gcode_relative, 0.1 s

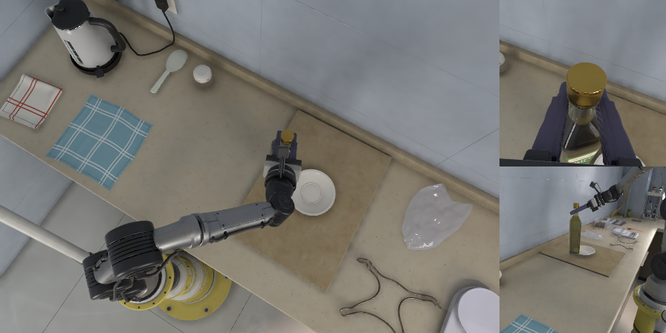R 496 -171 294, 81 31 -50, 35 -94 0, 27. Camera 170 -264 1138, 24 15 -96, 51 -86 -1

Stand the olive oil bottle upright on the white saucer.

G91 G1 X0.5 Y-25.6 Z-2.4 A-0.4 B-0.2 C-4.0 S0.0
